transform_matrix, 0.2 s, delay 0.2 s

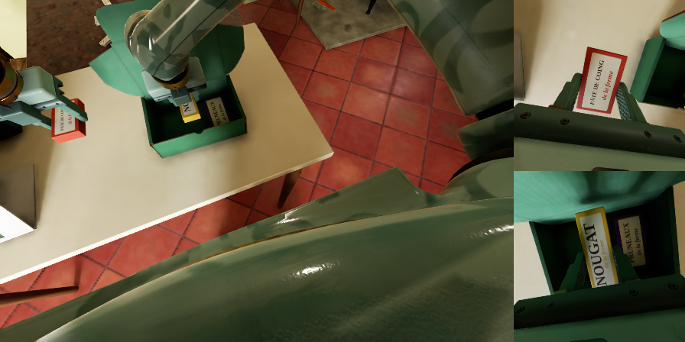R 540 1 119, 36 -1 -93, -4 -100 0, 40. L 529 242 171, 22 -2 -98, -6 -100 1, 53. Base. Camera 129 -21 547, 36 -14 -92, -38 -93 0
right matrix: 0.934 -0.036 0.356 0.540 -0.033 -0.999 -0.013 0.001 0.357 0.000 -0.934 0.119; gripper: 0.040
left matrix: 0.975 -0.056 0.215 0.529 -0.053 -0.998 -0.020 0.242 0.216 0.008 -0.976 0.171; gripper: 0.053
base: 0.000 0.000 0.000

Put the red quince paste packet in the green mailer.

right matrix: 0.931 -0.035 0.363 0.544 -0.033 -0.999 -0.010 0.001 0.363 -0.003 -0.932 0.107; gripper: 0.039
left matrix: 0.973 -0.055 0.223 0.534 -0.052 -0.998 -0.020 0.241 0.224 0.008 -0.975 0.164; gripper: 0.051
